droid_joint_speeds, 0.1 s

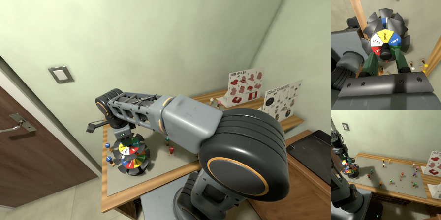R joints -34 -7 113 0 73 121, 338 185 269, 1 0 -100, 100 6 1, 44. Torso joints 489. Base. Camera 18 136 674, 70 -27 -66, -37 -93 0

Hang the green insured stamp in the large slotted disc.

[0.19, -0.16, -0.09, 0.09, 0.19, -0.12, 0.60, 0.000, 0.000, 0.000, 0.00]
